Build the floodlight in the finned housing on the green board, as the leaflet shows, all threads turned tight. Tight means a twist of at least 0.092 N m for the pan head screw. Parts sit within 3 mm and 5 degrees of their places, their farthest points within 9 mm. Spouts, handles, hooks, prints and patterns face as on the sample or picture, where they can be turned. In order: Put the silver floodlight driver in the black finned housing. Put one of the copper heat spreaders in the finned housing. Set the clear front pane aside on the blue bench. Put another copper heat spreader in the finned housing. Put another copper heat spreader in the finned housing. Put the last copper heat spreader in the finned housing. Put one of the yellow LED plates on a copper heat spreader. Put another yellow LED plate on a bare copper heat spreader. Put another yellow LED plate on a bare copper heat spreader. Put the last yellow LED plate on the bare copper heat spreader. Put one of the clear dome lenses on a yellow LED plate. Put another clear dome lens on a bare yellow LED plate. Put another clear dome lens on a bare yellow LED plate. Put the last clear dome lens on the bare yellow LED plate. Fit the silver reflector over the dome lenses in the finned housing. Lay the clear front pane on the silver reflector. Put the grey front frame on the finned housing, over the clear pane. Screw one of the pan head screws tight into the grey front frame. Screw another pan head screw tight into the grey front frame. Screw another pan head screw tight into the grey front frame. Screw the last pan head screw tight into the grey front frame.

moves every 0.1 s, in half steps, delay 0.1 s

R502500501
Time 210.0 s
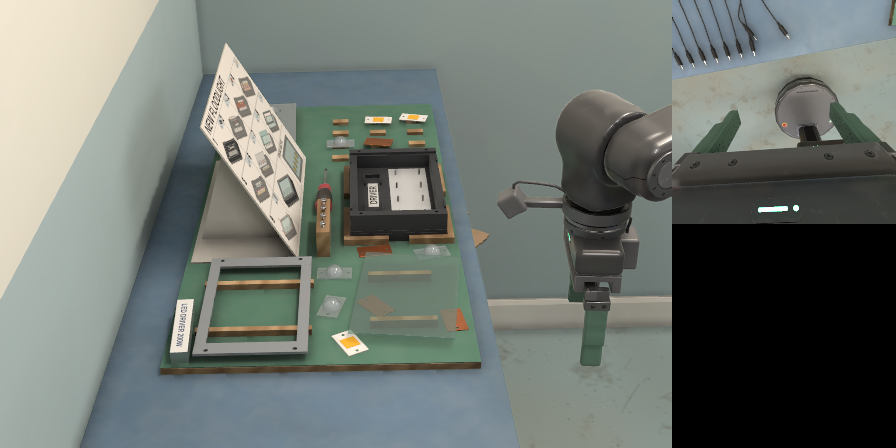C529 R561662481500600500509500600110e645569500

B501498500
B505492501
R501498502 B509484502
B514476503
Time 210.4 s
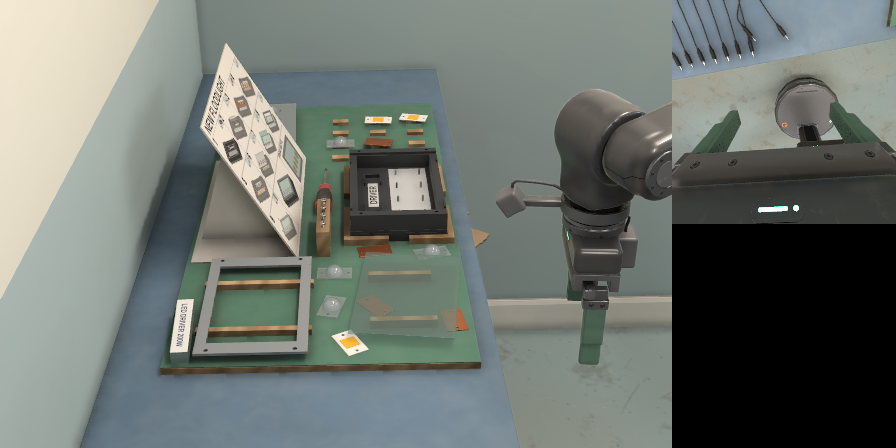C529 R560662483500600500508500600110e644569502

B518469504
B522463505
B525457506
B528452507
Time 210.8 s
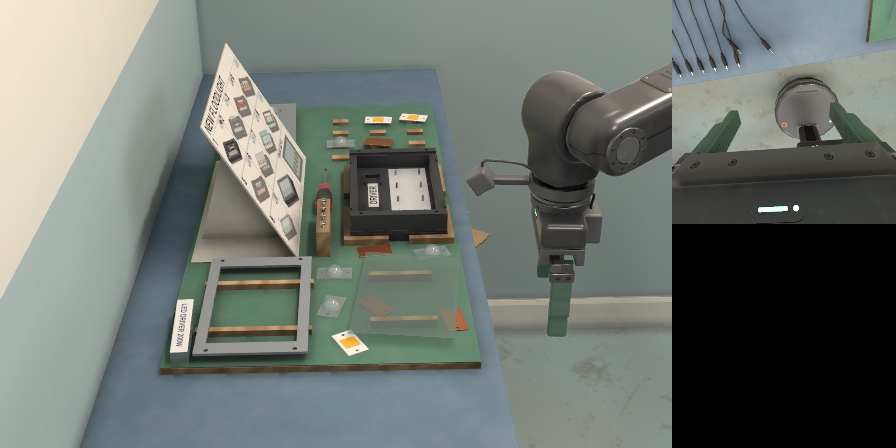C529 R553662497500600500507500600110e638569515

B531448507
B533445507
B534443507
B535442508
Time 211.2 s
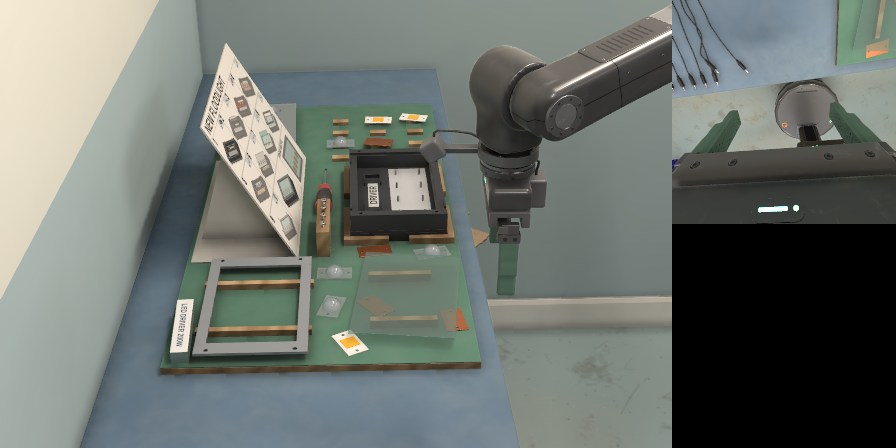C529 R541662518500600500505500600110e626569538

B535442508
B534443508
B532445507
B531447507
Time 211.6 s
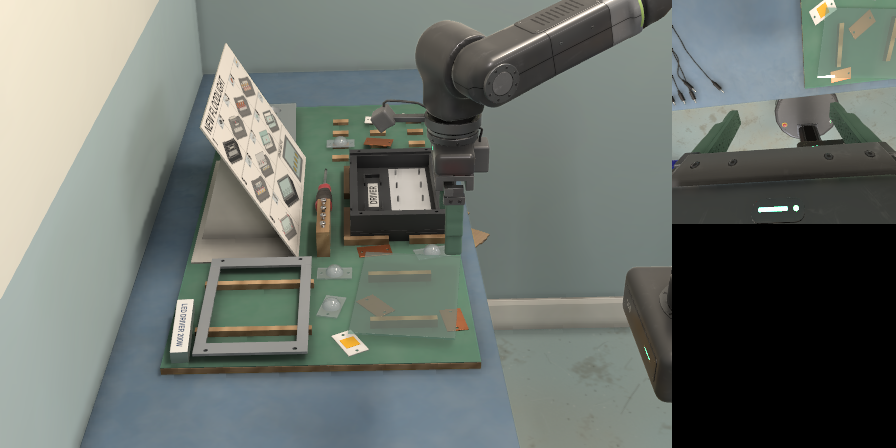C529 R528662542500600500502500600110e612569563

B529451506
B526457506
B522463505
B518469504
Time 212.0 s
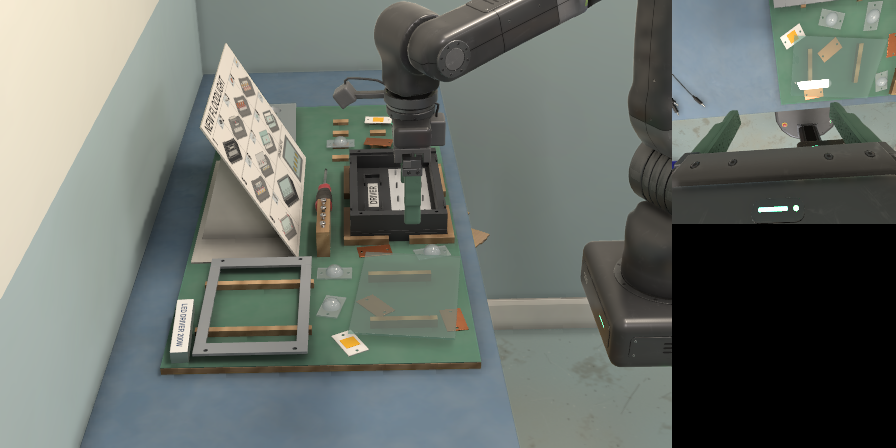C529 R516662561500600500500500600110e600569585

B514475503
B510483502
B506491501
hold
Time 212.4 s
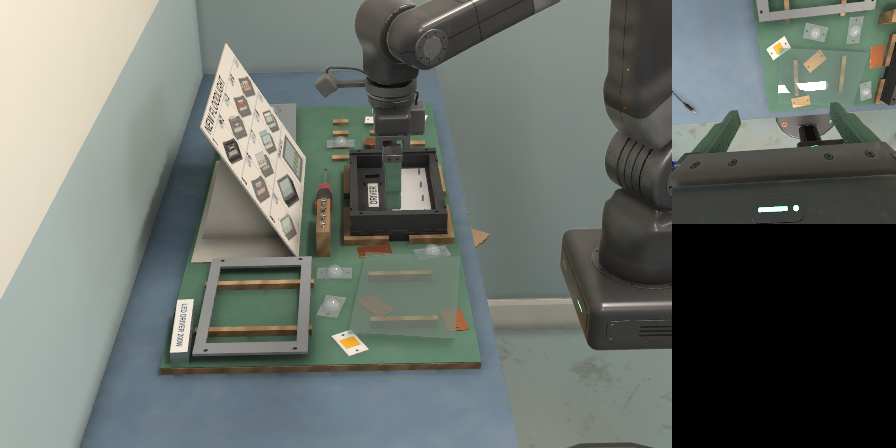C529 R511662570500600500500500600110e593569596

hold
hold
hold
hold
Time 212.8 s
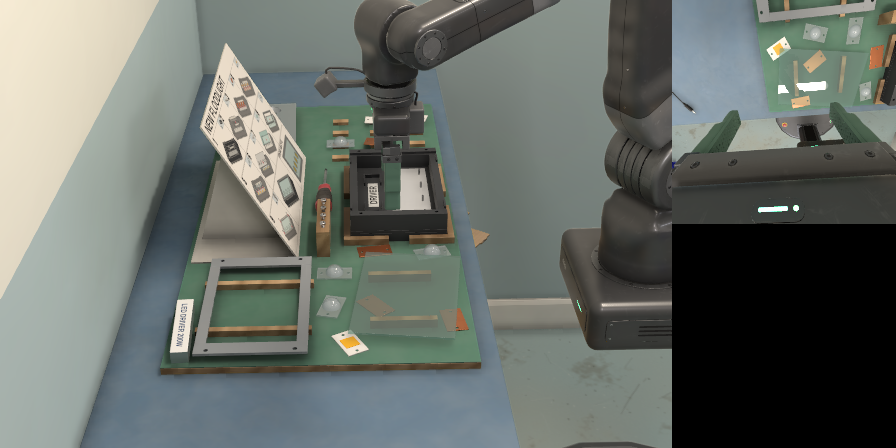C529 R511662569500600500500500600110e593569596

R490500502500494500500
R476502502500486500500
R454510504500472500500
R432522506500460500460
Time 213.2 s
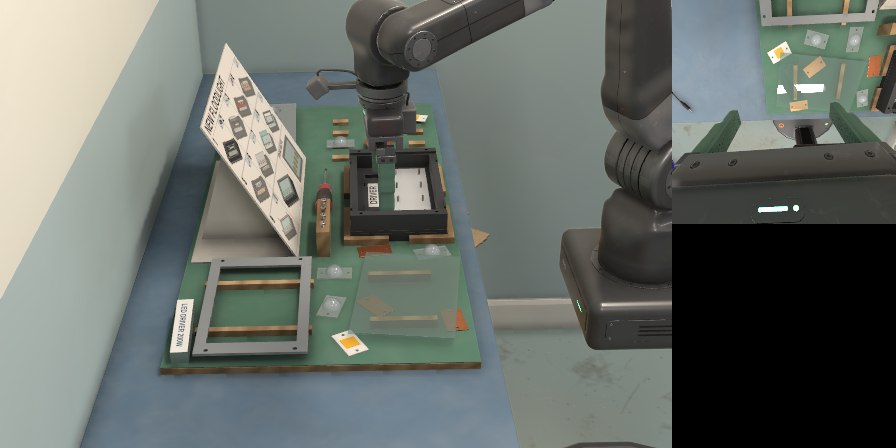C529 R507662569500600500492500600110e590569595

R404540508500446500460
R384556508500432500460
R370574508498424500500
R364584509498420502460
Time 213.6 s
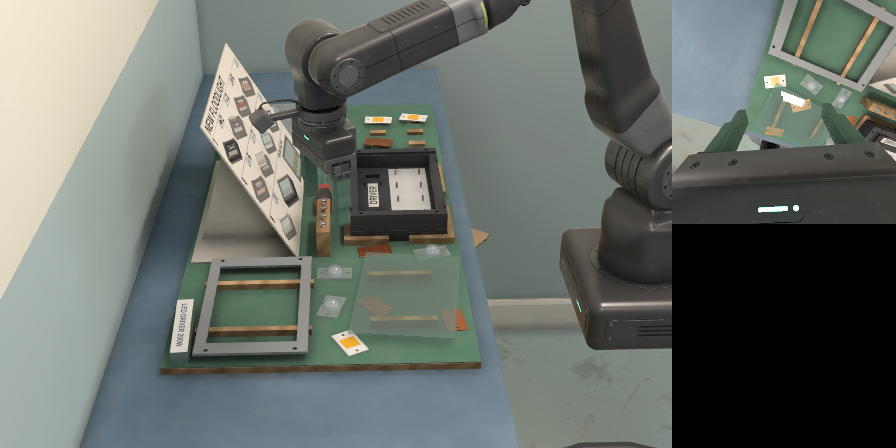C529 R485673571501600500449500586080e571577589

R360588512500418502472
R362590512500420502500
R368590511498422502500
R378584509498428502500
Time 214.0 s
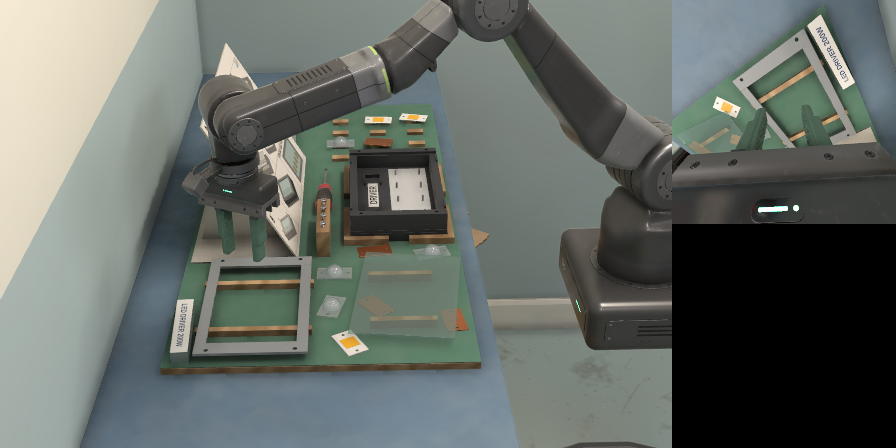C529 R454693573502600500409501540042e543598584

R398570508498440502500
R420556506498452502500
R448536503501468504500
R470520503501482504500
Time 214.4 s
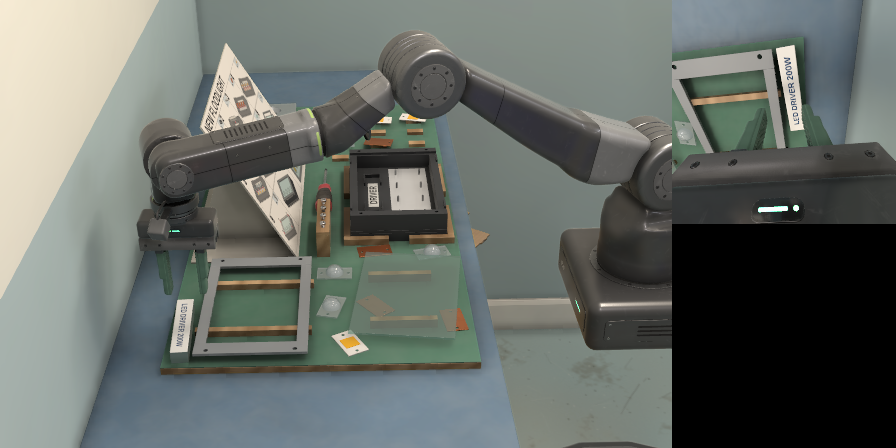C529 R433708574501600500400501499042e523624583

R488506502500490502500
hold
hold
hold
hold
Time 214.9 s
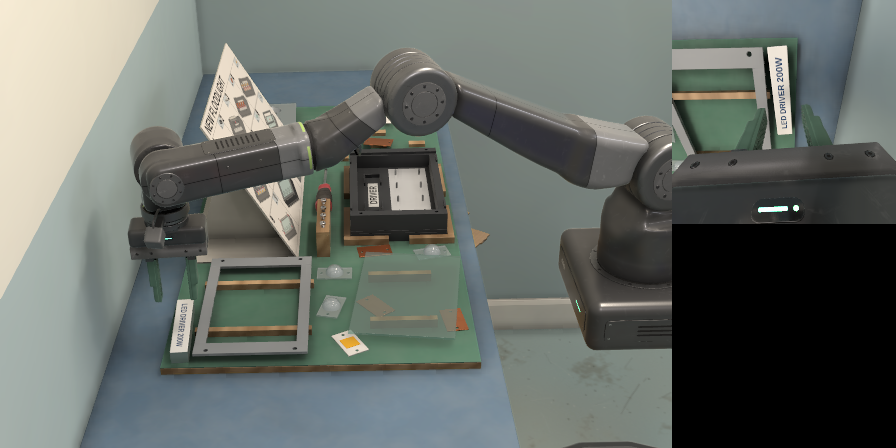C529 R430709575500600500400500493042e520631583

hold
hold
R502496502
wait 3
R504512499498502500491
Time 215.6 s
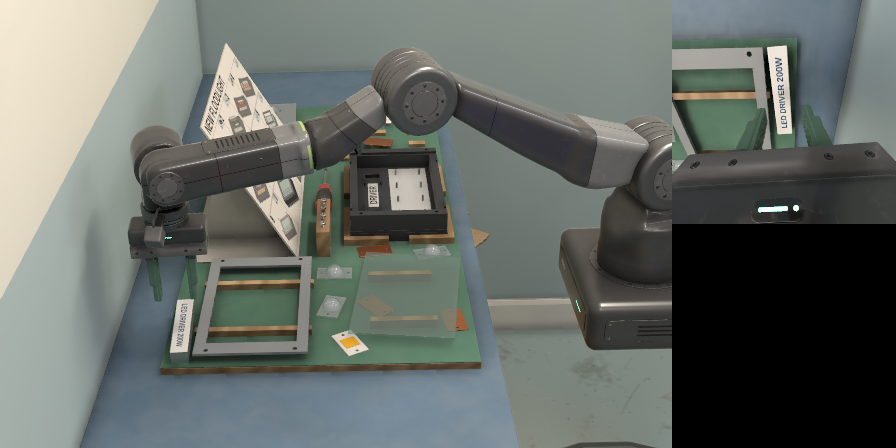C529 R430709575500600500400500493042e520630583

R506528499
R506540499
R506544499
R506540499
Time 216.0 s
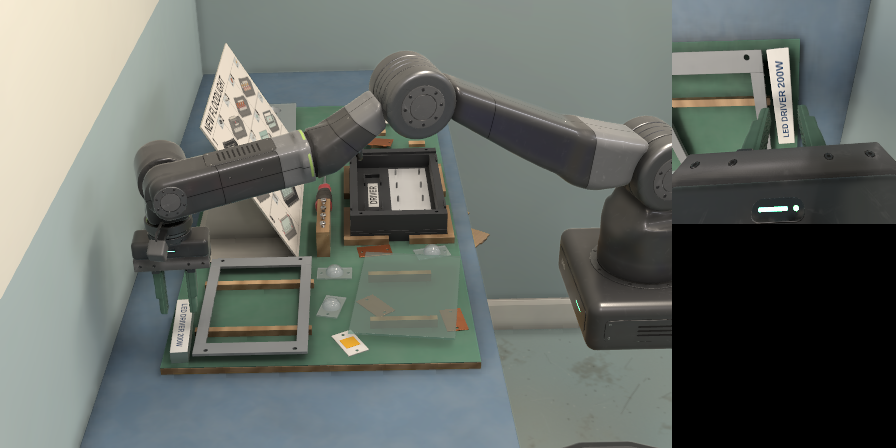C529 R431716574500600500400500494033e520632582

R504530499
R502518502
R502510502
hold
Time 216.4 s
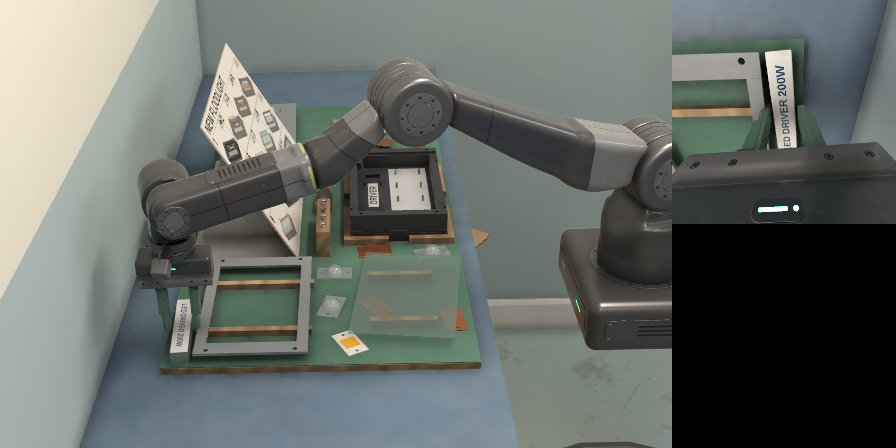C529 R431722574500600500400500494033e519634582

hold
R502500502500500500487
hold
hold
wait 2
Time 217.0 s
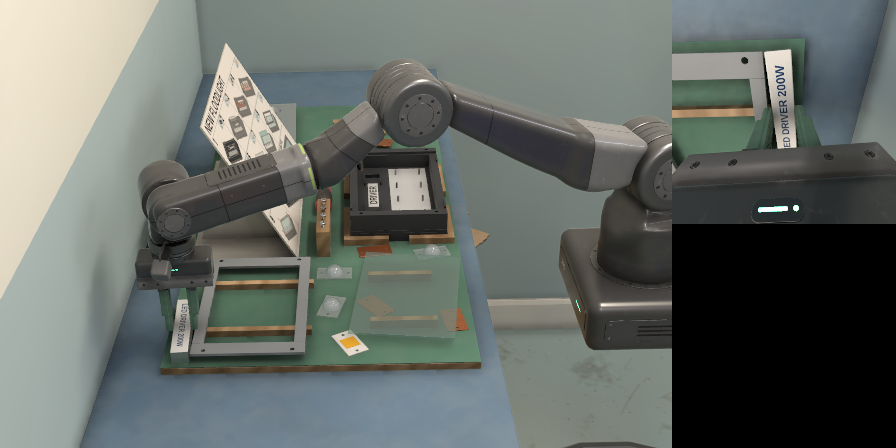C529 R431723574500600500400500494026e519634582

hold
R502498500500500500493
R502498500500500500504
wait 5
R502480502
R502458502
R505430503500504502500
R510418508500508500500
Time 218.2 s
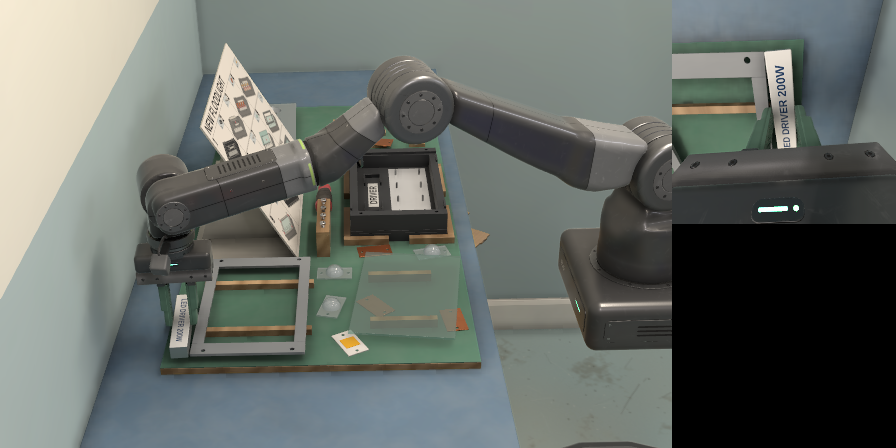C529 R431719574500600500400500494026e520633582

R523436518498518500500
R540468530500532500500
R556488543500548502500
R571494557500562502500
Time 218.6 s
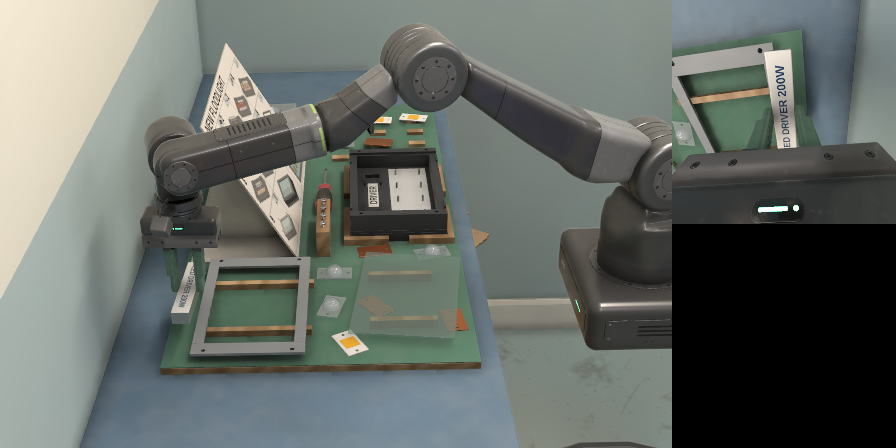C529 R436706578500600500400500508026e525621585

R585496570500574502500
R593496579500582502500
R596496585498586500500
R594498587498588500500
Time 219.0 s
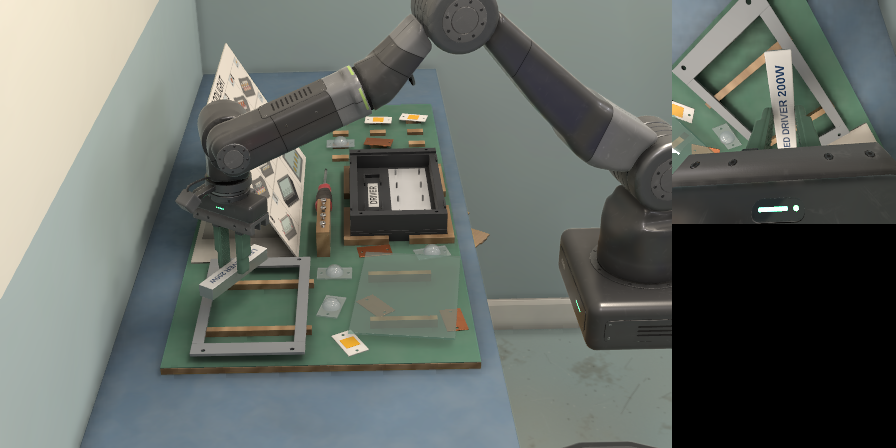C529 R453706592497600500420498559026e536602592

R591498590500588500500
R589496592502588502500
R585496595500588502500
R582498597500588502500
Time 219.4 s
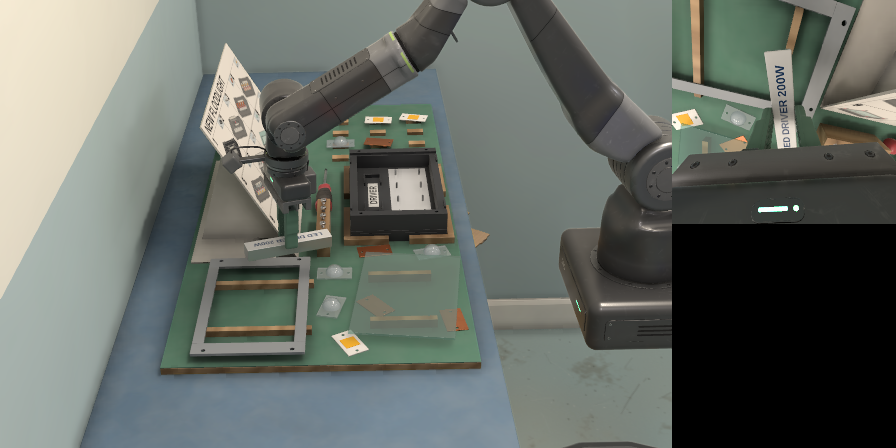C529 R473706612497600502475498597026e548590602

R577498602500588500500
R573496605500588500500
R567498608500588502500
R564498611500588502500
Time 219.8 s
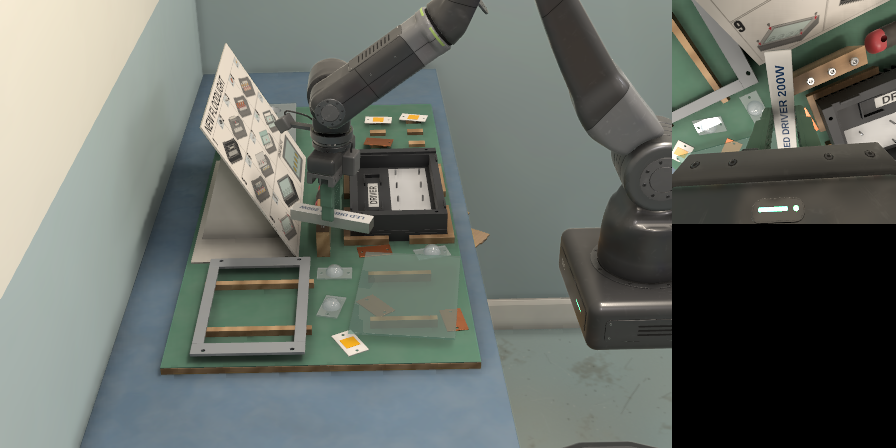C529 R490706635497600503541498591026e556583613

R556496614500588502500
R546496614500586502500
R535498606502578502500
R527498595502568500500
